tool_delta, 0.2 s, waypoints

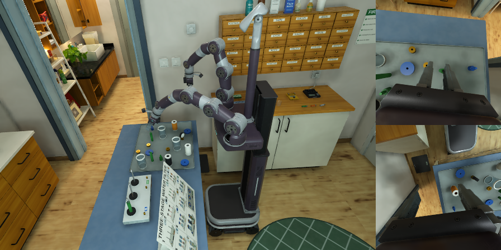R -31 811 1556, 0 100 0, 3 0 -100, 94. L -350 957 1307, -53 85 5, 11 1 99, 28. Base. Camera 1111, -4 59 81, 100 6 0

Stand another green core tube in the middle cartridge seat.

R500501500 L484527529497499504500 B500500500
